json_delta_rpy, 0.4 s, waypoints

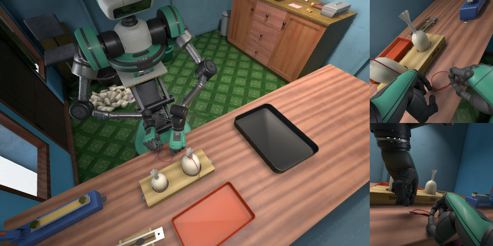R 488 -113 15, 73 12 -67, 62 -53 58, 0, tips 18 39 107, 19 50 108, 7 45 63, -10 43 56, -22 42 51. L 512 -52 35, -25 -4 -97, -86 47 20, 4, tips 17 -33 107, 18 -61 108, 6 -43 74, -10 -40 66, -21 -39 60. Base. Camera 931 -163 796, -55 25 -80, 48 88 -5

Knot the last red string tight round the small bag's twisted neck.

{"right": {"position": {"x": 0.4, "y": 0.0, "z": 0.2}, "rotation": {"roll": 0.1, "pitch": -0.1, "yaw": 0.1}, "thumb": {"thumb_x": 1.0, "thumb_y": 7.6, "thumb_z": -4.1}, "index": {"index_x": 2.1, "index_y": -7.9, "index_z": -5.0}, "middle": {"middle_x": 0.0, "middle_y": 0.1, "middle_z": 0.0}, "ring": {"ring_x": -0.1, "ring_y": -0.4, "ring_z": 0.2}, "little": {"little_x": 1.0, "little_y": -1.7, "little_z": 1.6}}, "left": {"position": {"x": -0.9, "y": -12.3, "z": -18.5}, "rotation": {"roll": 5.6, "pitch": 4.1, "yaw": -2.6}, "thumb": {"thumb_x": -0.1, "thumb_y": -0.2, "thumb_z": -0.1}, "index": {"index_x": 0.3, "index_y": 0.1, "index_z": -0.1}, "middle": {"middle_x": 0.0, "middle_y": -0.2, "middle_z": 0.0}, "ring": {"ring_x": 0.0, "ring_y": 0.0, "ring_z": 0.3}, "little": {"little_x": 0.6, "little_y": -0.2, "little_z": 0.0}}, "base": {"forward": 0.0, "left": 0.2, "turn_left": 0.0}}
